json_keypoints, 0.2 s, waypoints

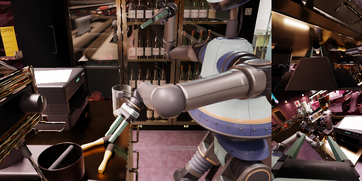R 337 -179 1330, 54 80 -25, 68 -60 -42, 80. L 510 127 920, 62 34 -71, -49 87 -1, 27. Camera 419 807 1361, -1 -94 -35, -100 2 -1
{"right": {"points": [271.4, -275.4, 1360.4, 302.6, -149.6, 1351.4, 370.7, -209.2, 1309.0]}, "left": {"points": [435.8, 86.4, 1005.6, 498.3, 147.0, 919.8, 521.1, 106.2, 920.3]}}

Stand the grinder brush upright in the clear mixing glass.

{"left": {"points": [435.8, 85.8, 1005.9, 504.9, 134.7, 920.1, 514.6, 117.2, 920.3]}}
